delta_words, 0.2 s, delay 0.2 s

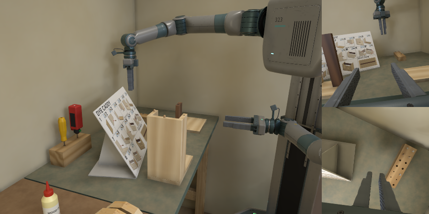R -167 304 1335, 1 100 -1, 9 1 100, 17. L 313 402 1070, -94 1 34, 34 0 94, 76. Base. Camera 538, 0 30 95, 100 0 0

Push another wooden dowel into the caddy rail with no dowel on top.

R left 30 down 88 away 97 ccw 3 L right 0 B500500500
